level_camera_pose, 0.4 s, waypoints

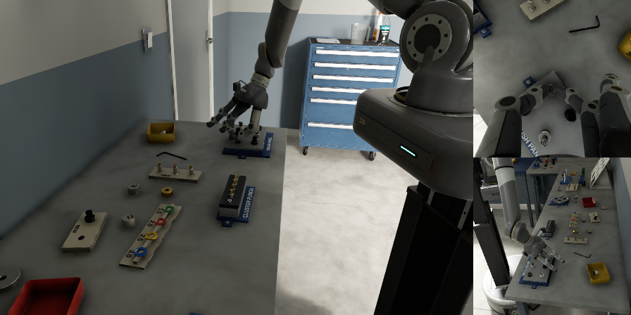R 5 428 1033, -39 87 -30, -66 -4 75, 7, tips 0 -17 174, 30 102 174, 0 13 177, -30 96 176. Camera 483, 1 44 90, 100 -2 0
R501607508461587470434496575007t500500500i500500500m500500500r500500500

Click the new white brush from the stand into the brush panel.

R502606508462588470434496575000t500510497i500506496m500484493
